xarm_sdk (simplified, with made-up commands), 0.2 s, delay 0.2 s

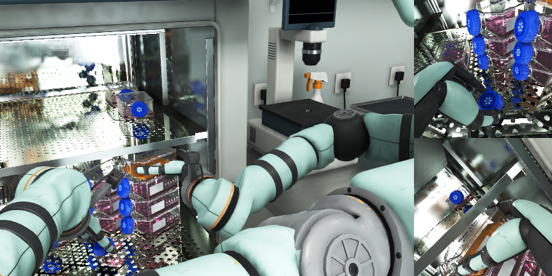R 465 262 1121, 72 69 0, 69 -72 0, 81, tips 13 0 106, 18 96 100, 4 97 101. L 404 378 1014, 7 -52 -85, -92 -36 14, 17, tips 13 -20 104, 13 -60 106, 6 -38 52. Camera -210 462 1416, 85 -40 -34, -43 -90 -2
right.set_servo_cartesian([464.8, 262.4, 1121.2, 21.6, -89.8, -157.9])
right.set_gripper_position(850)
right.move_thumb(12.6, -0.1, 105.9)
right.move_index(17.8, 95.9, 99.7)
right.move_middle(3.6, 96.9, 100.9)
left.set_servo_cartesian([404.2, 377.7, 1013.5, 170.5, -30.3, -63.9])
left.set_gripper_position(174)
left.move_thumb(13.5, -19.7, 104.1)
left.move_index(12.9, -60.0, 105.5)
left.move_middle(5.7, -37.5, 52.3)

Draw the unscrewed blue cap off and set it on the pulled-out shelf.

right.set_gripper_position(727)
right.move_thumb(13.5, 30.4, 104.9)
right.move_index(17.4, 80.9, 104.0)
right.move_middle(3.8, 85.7, 103.0)
left.set_servo_cartesian([394.1, 383.6, 1006.7, 174.9, -14.6, -71.8])
left.set_gripper_position(16)
left.move_thumb(14.4, -32.9, 101.0)
left.move_index(14.6, -45.1, 102.0)
left.move_middle(5.7, -37.6, 52.2)
